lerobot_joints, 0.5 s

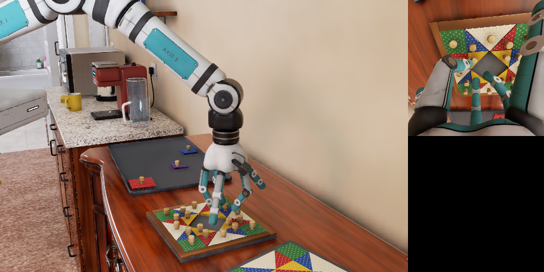R joints -1 58 71 0 51 -158, 723 9 66, 0 0 -100, -93 37 0, 30, tips 0 -23 147, 111 -36 131, 14 18 147, -13 19 147, -111 -36 130. Torso joints 883. Camera 875 -911 499, -21 94 -28, 98 21 -1
{"j1.pos": -0.8, "j2.pos": 58.2, "j3.pos": 70.7, "j4.pos": -0.2, "j5.pos": 50.9, "j6.pos": -157.6, "grip.pos": 19, "thumb_x.pos": 0.0, "thumb_y.pos": -23.3, "thumb_z.pos": 146.8, "index_x.pos": 111.3, "index_y.pos": -35.8, "index_z.pos": 130.6, "middle_x.pos": 13.6, "middle_y.pos": 18.4, "middle_z.pos": 146.9, "ring_x.pos": -13.4, "ring_y.pos": 18.6, "ring_z.pos": 147.2, "little_x.pos": -111.3, "little_y.pos": -36.1, "little_z.pos": 130.4, "t1.pos": 882.8}

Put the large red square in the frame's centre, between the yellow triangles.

{"j1.pos": -7.8, "j2.pos": 46.0, "j3.pos": 93.5, "j4.pos": 0.0, "j5.pos": 40.4, "j6.pos": -140.4, "grip.pos": 19, "thumb_x.pos": 0.0, "thumb_y.pos": -23.5, "thumb_z.pos": 146.8, "index_x.pos": 112.1, "index_y.pos": -35.9, "index_z.pos": 130.0, "middle_x.pos": 13.6, "middle_y.pos": 18.7, "middle_z.pos": 146.9, "ring_x.pos": -13.4, "ring_y.pos": 18.9, "ring_z.pos": 147.3, "little_x.pos": -112.3, "little_y.pos": -36.5, "little_z.pos": 129.7, "t1.pos": 882.8}
